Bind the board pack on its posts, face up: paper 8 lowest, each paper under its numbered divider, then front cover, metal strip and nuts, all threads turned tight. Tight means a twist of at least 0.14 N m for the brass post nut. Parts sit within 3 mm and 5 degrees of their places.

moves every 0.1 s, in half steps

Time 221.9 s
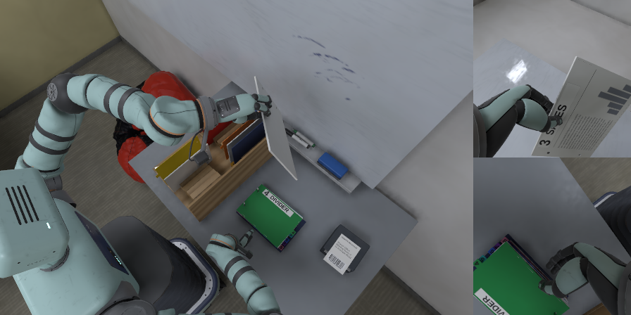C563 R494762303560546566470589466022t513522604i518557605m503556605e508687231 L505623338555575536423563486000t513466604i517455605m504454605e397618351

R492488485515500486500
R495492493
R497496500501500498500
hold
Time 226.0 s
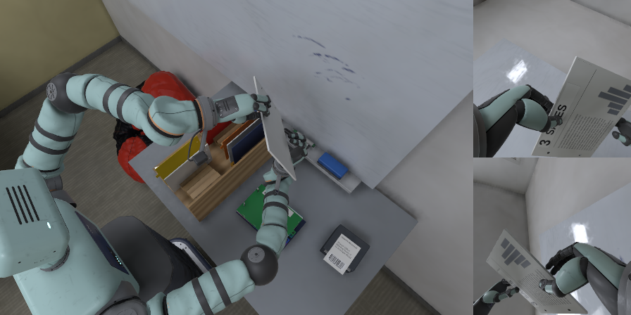C563 R519653336456410505589457517018t513524604i518555605m503554605e501677267 L505623338555575536423563486000t513466604i517455605m504454605e396618351

R492488501t500503500i500496500m500496500
Rt500503500i500496500m500496500
Ri500496500m500496500
Rt500503500i500495500m500495500
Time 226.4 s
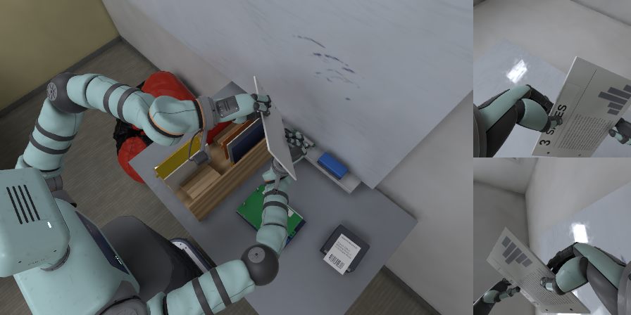C563 R519652337456410505589458517010t513527604i518550605m503549605e501676267 L505623338555575536423563486000t513466604i517455605m504454605e396618351

Rt500503500i500495500m500495500
Ri500495500m500495500
Rt500503500i500495500m500495500
Rt500503501i500495500
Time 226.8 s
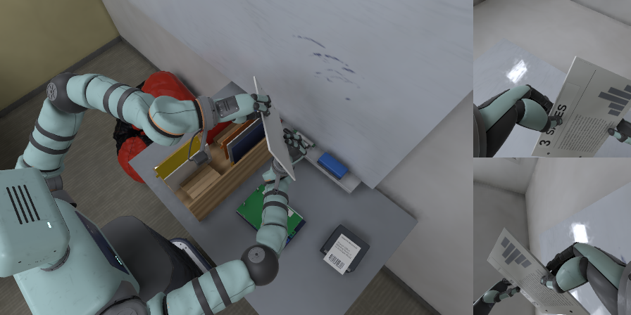C563 R519652337456410505589458517002t513529604i518544606m503544606e501676267 L505623338555575536423563486000t513466604i517455605m504454605e396618351

Rt500504499i499497499m500498499
Rt502516494i499490495m501495497
Rt503526486i498483490m501492494
Rt504529484i498483489m501491494
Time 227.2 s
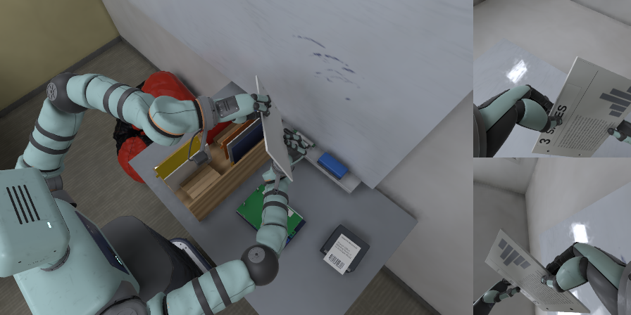C563 R519652337456410505589458517000t513531604i518541605m504543605e501676267 L505623338555575536423563486000t512466604i517455605m504453605e396618351

Rt504531484i498482490m500488495
R496496499i498481490m500488495
Rt504529485i498480490m499488494
Rm499488493
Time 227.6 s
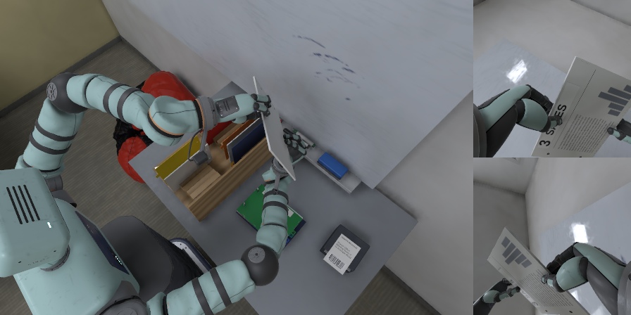C563 R519652337456410505589458517000t513532604i517542605m504542606e501676267 L505623338555575536423563486000t512466604i517455605m504454605e396618351

hold
hold
Lt501491497i500505498m500503499
Lt501500500i500500501m500501500
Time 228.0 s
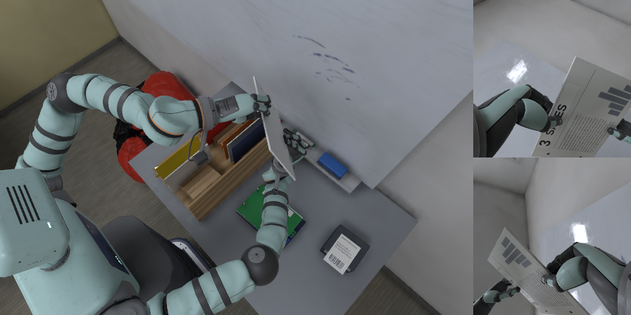C563 R519652336456410505589458517000t513532604i517542605m504542605e501676267 L505623338555575536423563486000t513467604i518454605m504453605e396618351

Lt500501500i500499500m500499500
Lt500502500i500499500m500498500
Li500498499m500497499
Lt500502500i500497500m500497500
Lt500506500i500494500m500496500
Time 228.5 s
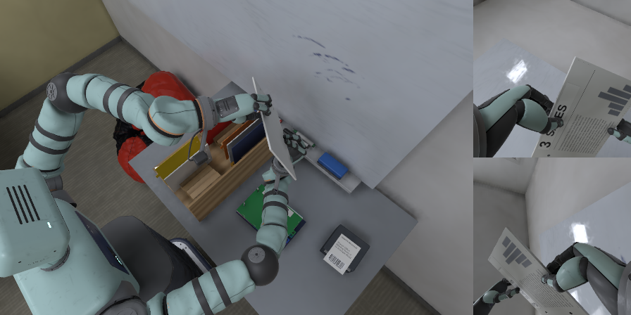C563 R519652337456410505589458517000t513532604i517542605m504542605e501676267 L505623338555575536423563486005t513469605i518453605m504451605e396618351

Lt500506499
Lt500506499m500497500
hold
L490490496m499499500
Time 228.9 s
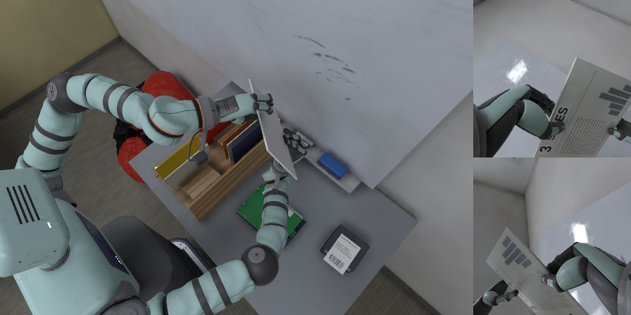C563 R519652337456410505589458517000t513532604i517542605m504542605e501676267 L505623338555575536423563486017t512477604i518447605m504447605e396618351

L481476491t501500500
R491506495499498504500 L465474488500502500500t501498501
R487524491497496516500 L447482491500506503500t500497501
R481546486495492530500e506522481 L434514506502514504500e445496548
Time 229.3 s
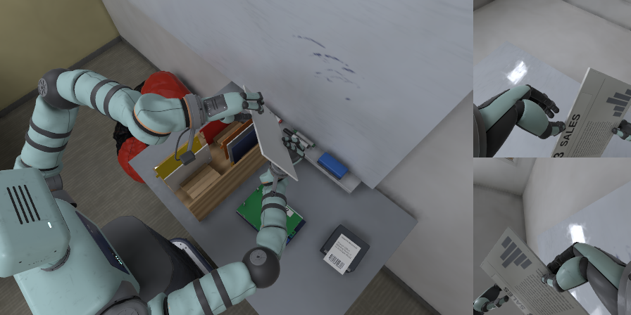C563 R518654336459409505590461518000t513532604i517542605m504542605e502677265 L500620336555575535423563487017t513477604i518447605m503447605e391615353

R475570480493488544500e508534473 L425558528503520508500
R472584478489486552500e508546467 L418588542504524511500
R473588476488486553500e505552464 L418600548504528511500
R473588473488484553500e502552464 L419604546504528511500
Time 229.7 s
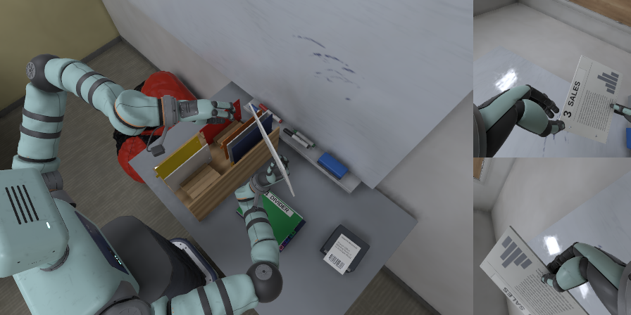C563 R514673331497401511595501530000t513532604i517543606m504542605e503686257 L482637344557578528418558504015t513474605i518447605m503447605e374622371

R473590471486484552500e500548463 L421604542504526511500
R473590471482484551500e499542465 L420604539504526511500
R473588471479486551500e499536462 L420604539506528511500
R474588469479486551500e499532462 L421606542506528511500
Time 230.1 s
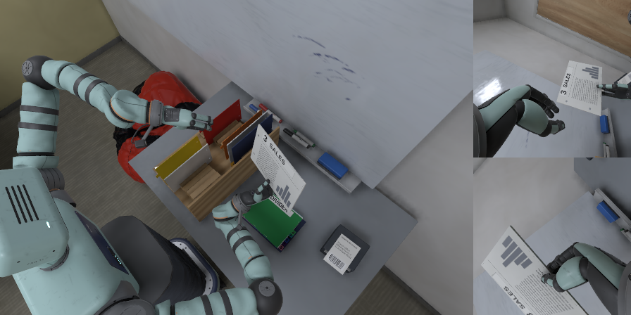C563 R510692326530408524585538537000t513532604i517543606m504542605e504695248 L467657352556580520417552520015t512474605i518447605m503447605e355635384

R475590470478484550500e500524463 L422608543506526511500
R477592472473484549500e502514464 L425608540506526508500
R478592470472486547500e502504467 L426608539506528508500
R481582473474488541500 L432598536506524508500e447504491
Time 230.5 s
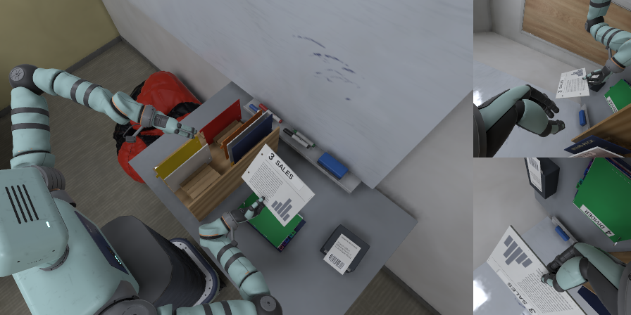C563 R505716320560436547555577533000t513532604i517543606m504542605e504699240 L448684362554583512421545543015t512474605i518447605m503447605e337644386

R484566478478488534500 L445578529505518507500e462522498
R487556481481490528500 L456566523506514505500
R489556482479492527500 L456566523507516504500
R486572480474490533500 L442582529509520505500
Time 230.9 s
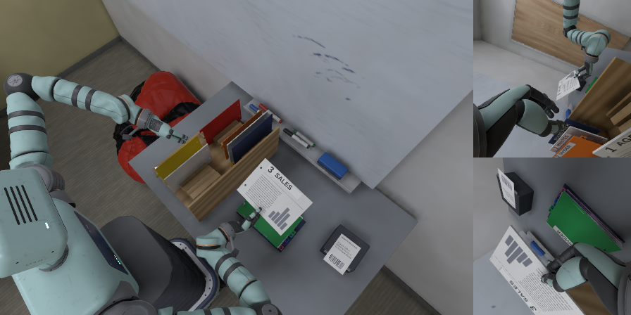C563 R502732316569461561532592523000t514532604i517543606m504542605e505698236 L437701368552585509426540554015t512474605i518447605m503447605e327654386

R483584477471486536500t502529485 L433596534509524505500
R487578481475490529500 L440598530507522504500
R492564488484494518500e499500507 L455588521505516504500
R498548493e498506511 L474564512e491550498
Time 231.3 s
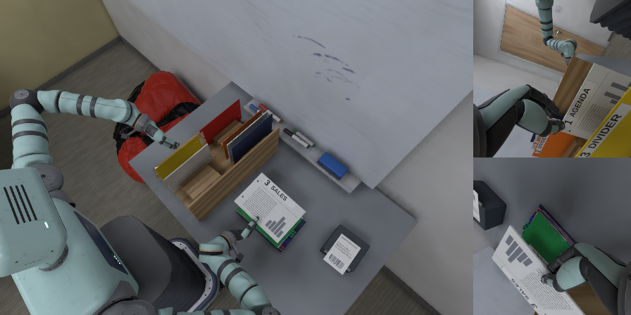C563 R500750313569487571511599507000t513532604i517543606m504542605e505696234 L424722375551586506434535567015t512474605i518447605m503447605e319669385

R500530497e496510507 L490538502502502501500e496538499
R500512497e497508503 L497516497
R500500497500500500500e500502500
hold
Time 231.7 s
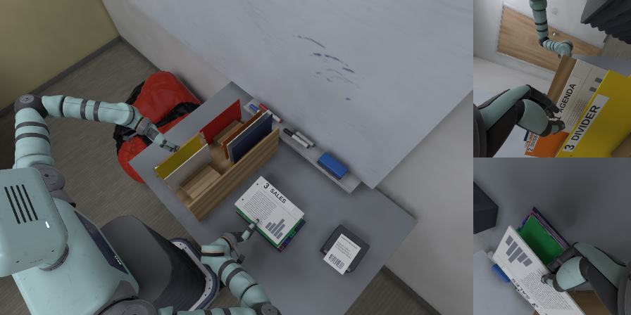C563 R500755312569488571510599507000t513532604i517543606m504542605e505698235 L423727376551586506435534568015t512474605i518447605m503447605e318674385

hold
hold
L498498499
R501496498 L501498498
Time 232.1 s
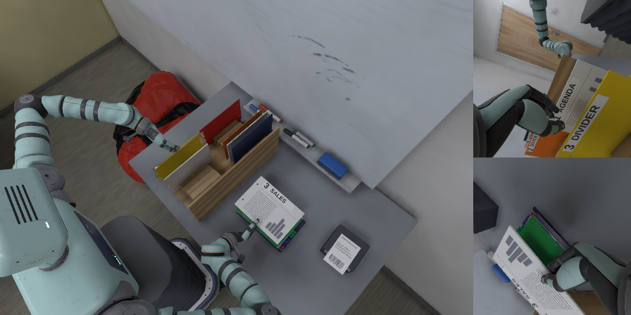C563 R500755312569489571510599507000t513532604i517543606m504542605e505698235 L423727376551586506435534567015t512474605i518447605m503447605e318674385

R503496497 L503498497
hold
hold
R500498500
hold
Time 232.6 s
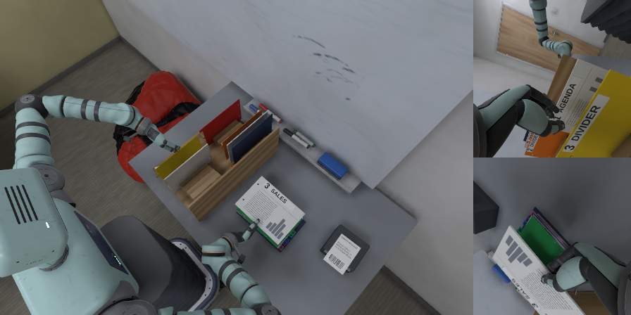C563 R500755312569489571510599507000t513532604i517543606m504542605e505698235 L424727376551586506435534567015t512474605i518447605m503447605e319674385

R498498499498500499500 L498502499
R500500497496500499500 L498512499
R500502497493498499500 L498524499
R500504497490498496500 L497530500
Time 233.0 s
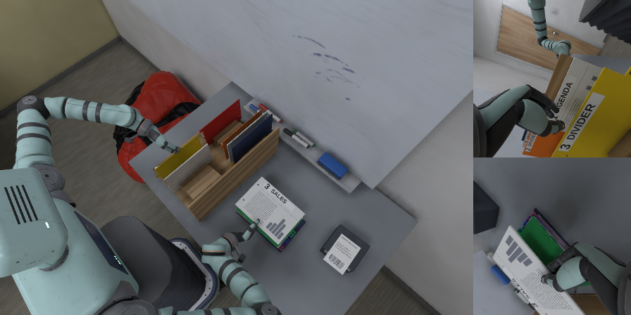C563 R500756312569491572510599503000t513532604i517543606m504542605e505697235 L424731376551586506435534567015t512474605i518447605m503447605e319677385

R501506498488498495500 L498526499
R501506498487498497500 L502516494
R500506497488500495500t502529484i498480489m501490494 L505514491
R500504497491500495500 L505516491
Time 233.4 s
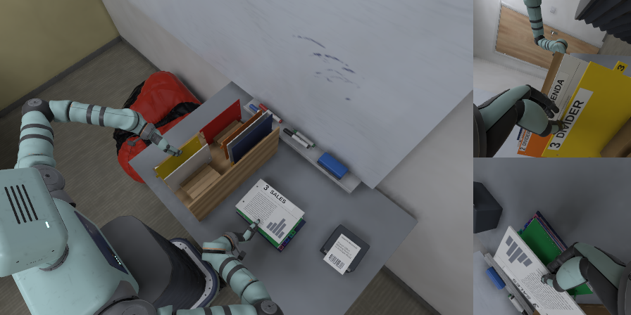C563 R501758312568495574513599495000t513532604i517543606m503542605e505697237 L424735375551586506435534568015t512474605i518447605m503447605e320680385

L502516494
R501498498t502530484m502492495 L500516497
R500498497500500500500 L498512496
hold
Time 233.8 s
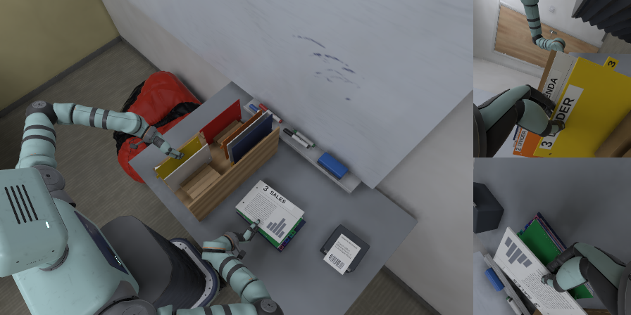C563 R501759312567496574514599492000t512532604i518542605m501542605e505697238 L425740374551586506435534567015t512474605i518447605m503447605e321683385

hold
R498496499500500500500 Lt500496500i500503500m500503500
Lt500494500i500505500m500505500
Lt500494500i500505500
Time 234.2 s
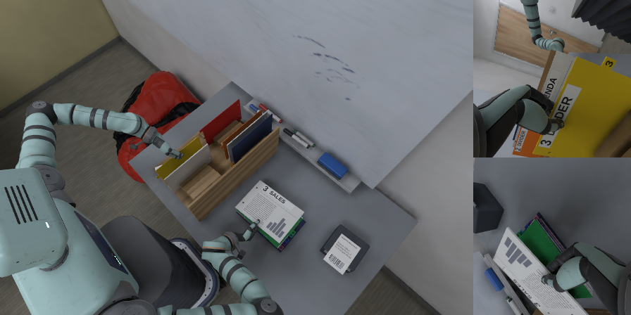C563 R501758312567497574514599491000t512532604i518542605m501542605e505697238 L424740374551586506435534567008t513471605i518450606m503450605e321683385

Lt500494500i500506500m500505500
Lt500494500i500506500m500505500
Lt500495500i500506500m500505500
Lt500495498i500503499m500501499
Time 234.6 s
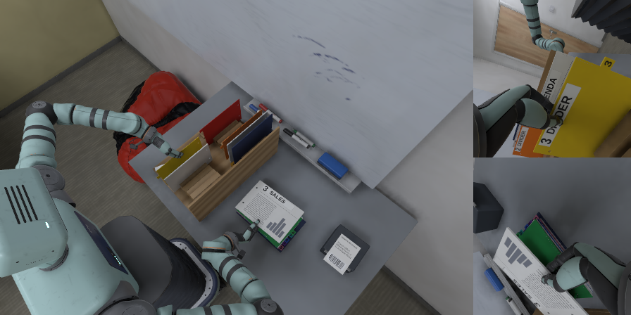C563 R501758312567497574514599491000t512532604i518542605m501542605e505697238 L424740374551586506435534567000t512467606i518455606m503454606e321683385

Lt501489495i499506497m501503498
Lt502482492i499509495m501505497
Lt503482492i499510495m501506497
Li499511495m500507497
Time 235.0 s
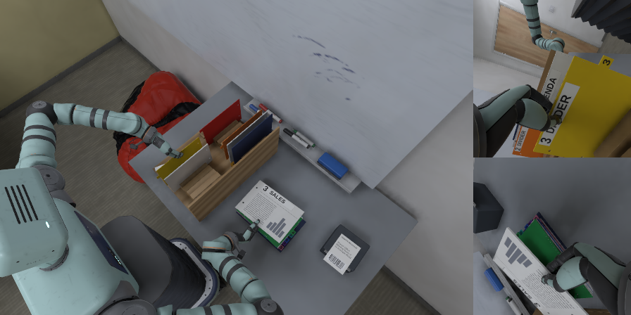C563 R501758312567497574514599491000t512532604i518542605m501542605e505697238 L424740374551586506435534567000t512465604i517456605m504453605e321683385

hold
hold
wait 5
R500498497503502500500 L500482497506500505500
R500498497504502501500 L502464494514500515500
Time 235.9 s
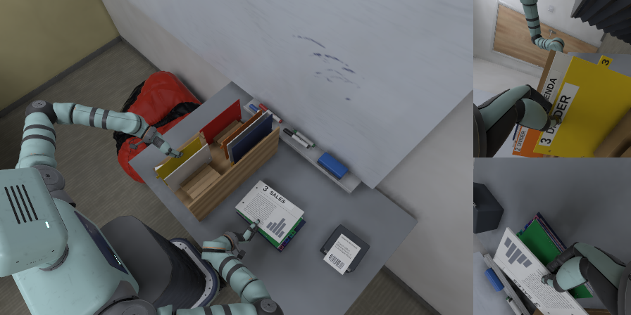C563 R501758312568497574514599492000t512532604i518542605m501542605e505698238 L424740374550586506434533568000t512465604i516456605m503454605e321681385

R500498497504502501500 L505440491521502521500
R501498496504504501500 L504418493527502527500
R500502497e498506499 L504400495526498525500e524408500
R498506499503500500500e499504504 L503390497518498519500e514426493
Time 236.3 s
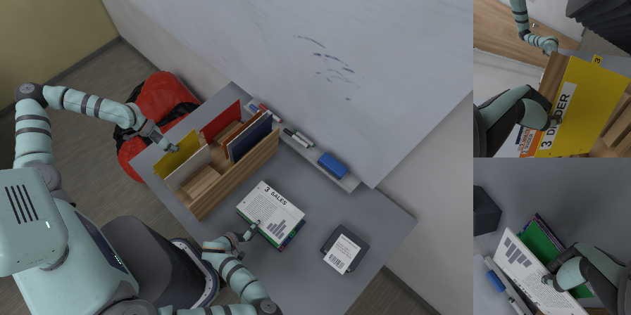C563 R501759312569495572513599494000t512532604i518542605m501542605e504699237 L425723374533591524431507572000t513465604i516455605m503455605e326661387

R498504499 L500386497509500511500
R498502499 L500390497505500504500
R500500500 L500410497
R500500500 L500436497t501484493m501504497
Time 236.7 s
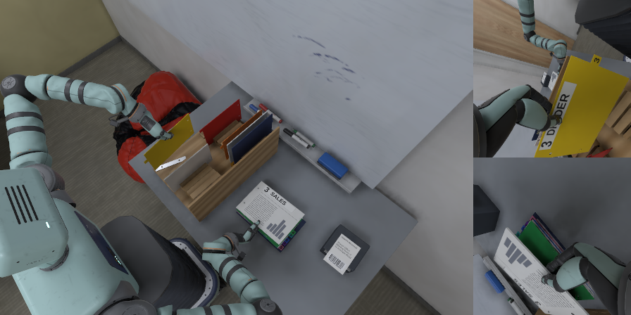C563 R501760312569495572513599495000t512532604i518542605m501542605e504699238 L425702374529591529430499572000t513465604i516455605m503455605e325651385

L500466497
R497500497
hold
R498500496 L498496499
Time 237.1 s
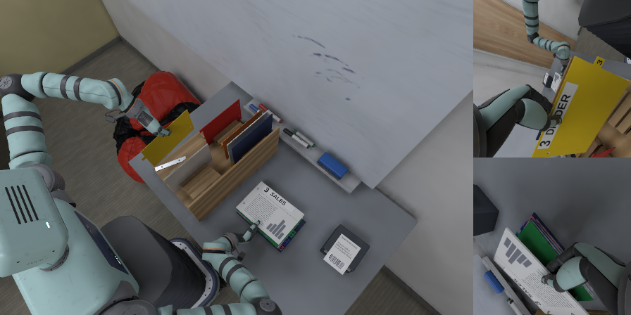C563 R501761312569495572513599495000t512532604i518542605m501542605e504700238 L425696374529591528430500572000t512465604i516456605m504455604e325650384

R501500496t501530484m503490495
R503500497 L500496497
R502498501
R499498502
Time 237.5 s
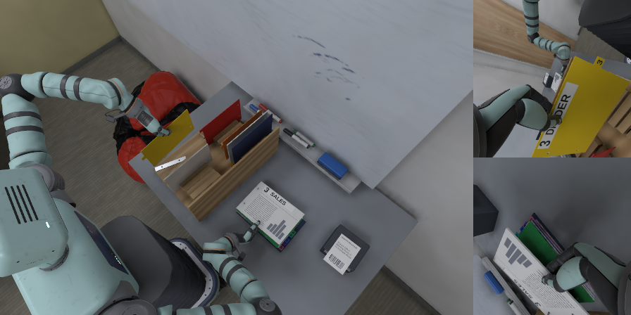C563 R501762312569495572513599495000t512532604i518542605m501542605e504700238 L425696374529591528431500572000t512465604i516456605m504455604e325650384

R498500499
R498500496
hold
hold
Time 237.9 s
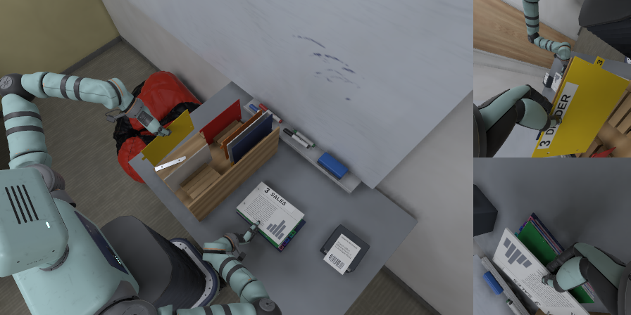C563 R501762312569495572513599495000t512532604i518542605m501542605e504700238 L425696374529591528431500572000t512465604i516456605m504455604e325650384

hold
R496496502476500495500 L516478490497494497500
R493494505451500495500 L537458482494488495500
R493498505451506508500 L558436473489482491500
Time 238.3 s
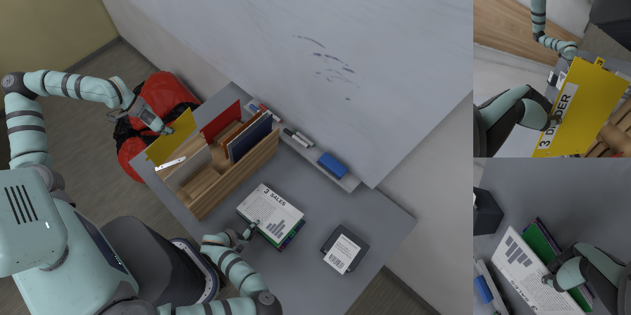C563 R500762312570510571514595472000t512532604i518543605m502541605e504698242 L431690372530592527426504567000t512465604i516456605m504455604e328649385

R496502505460512524500 L574418464486478488500
R497500503467514535500 L582410461488476487500e574462504
R499498502473514540500i497478488 L584408459488474484500e578456496
R502498501477512544500 L585408457488474484500e577454491
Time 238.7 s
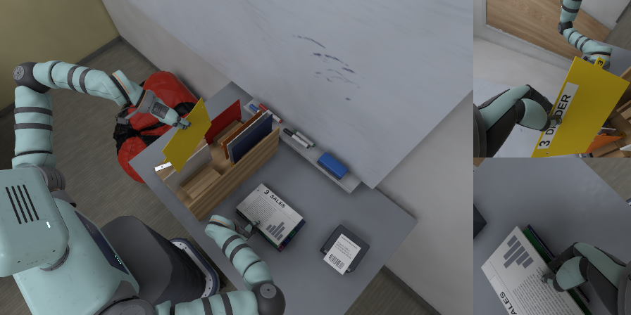C563 R500764313570540560490587452000t513533604i518544606m502541605e505692247 L447674364533591524417516553000t512465604i516456605m504455604e344642386

R503498503485510545500t499522489i498482491m502493496 L586410456488474484500e584458486
R503498503493506542500t499508498i499494498m501498499 L588412457489472482500e584456477
R503498503498504538500t500499500i499500500m500500499 L589414459490472481500e583454469
R505496504501502533500t500499500i500501500m500500499 L591416457492472479500e582454461
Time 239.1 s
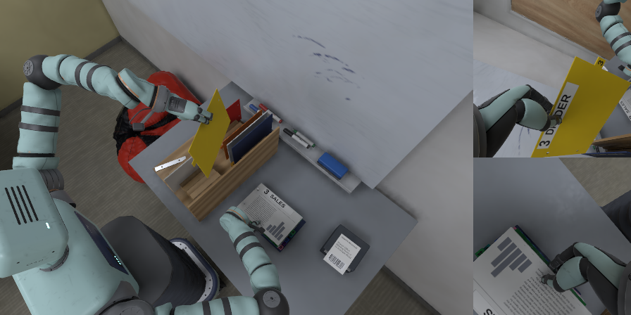C563 R500765313556564553462577448001t513531604i518547607m501543606e507687244 L467655355539589523411530533000t512465604i516456605m504455604e362631381

R503494503502500525500t500498500i500500499m500500499 L591418457492472479500e585456452
R494498492502500513500t500498500i500500499m500501499 L591420457493472478500e587460443
R482500481504500501500t500495500i500506499m500506499 L591418457493472478500e586464435
R474498475508500494500t501494500i500507499m501510499 L591420457494470476500e588468423
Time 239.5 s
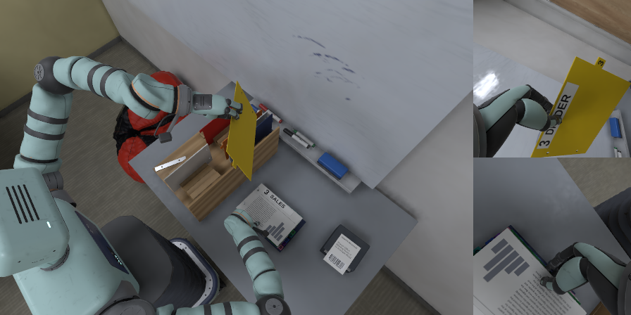C563 R499765311549568554454573450007t512528604i518548606m501547605e507686240 L488637346546585526411545511000t512465604i516456605m504455604e380622368

R473498471511502488500t500497500i500503499m502507499 L586426456496470478500e585476415
R480494474515500486500t500493500i500505500m502508500 L570440463499478480500
R487488478516500485500t500496500m502504500 L549458477499484486500
R487484475521500479500t500498500 L524478491499490492500
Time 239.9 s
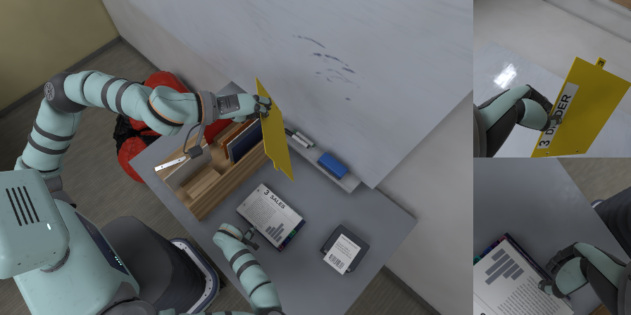C563 R496764306556557561462582458022t513521604i518555605m503556605e508688234 L505624338551580532417556495000t512465604i516456605m504455604e395618352

R483482474525500477500
R483482477524500479500
R487486481520500483500
R494492489511500491500
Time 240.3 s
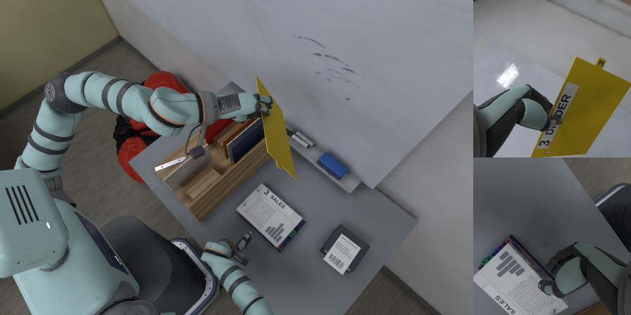C563 R493760300563535569476594474023t513522604i518556605m503557605e506692225 L505624338552579533418557494000t512465604i516456605m504455604e396618351

R495496496
Lt501484493i501512495m500504499
hold
hold
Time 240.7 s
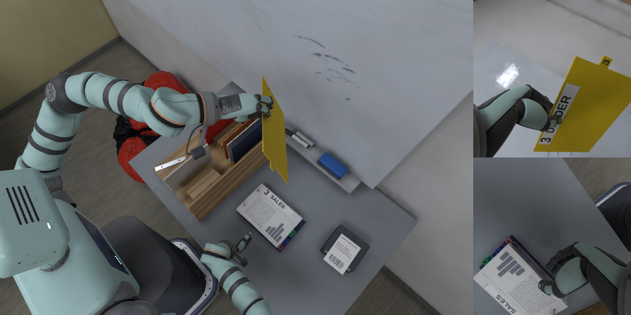C563 R493760300563535569477594474023t513522604i518556605m503557605e506693225 L506624338552579533418557494000t512465604i518456605m504454605e396618351

Li500510495m500505497
R497496500 L494494500
R496496502 L493494502i499509496m500506497
Li498507497
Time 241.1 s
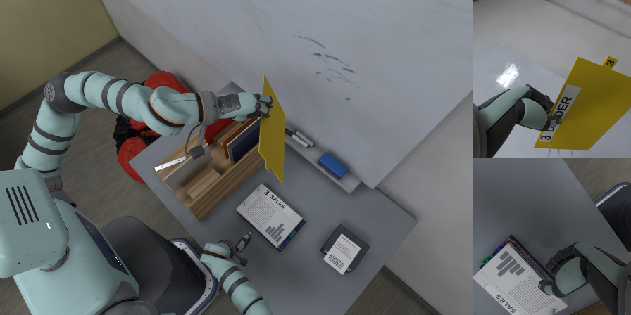C563 R492760301563535569477594474023t513522604i518556605m503557605e506693225 L505623338552579533418557494000t512465604i519456605m504454605e396618351

R497496500 L494498500
hold
Li499510496
R499492502504502495500
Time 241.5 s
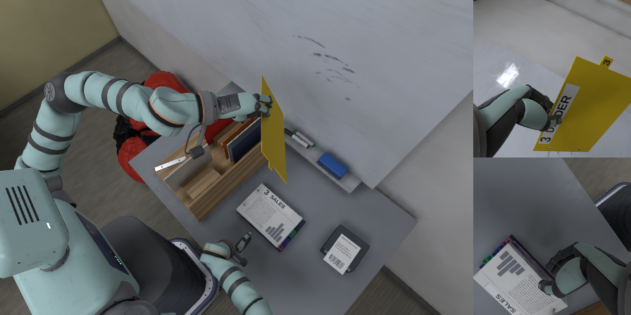C563 R493760301564534569477594475023t513522604i518556605m503557605e506693225 L505624338552579533418557494000t512465604i519456605m504454605e396618351

R502478507509504489500
R507464514517508480500
R513448519526512470500
R517434523533516462500
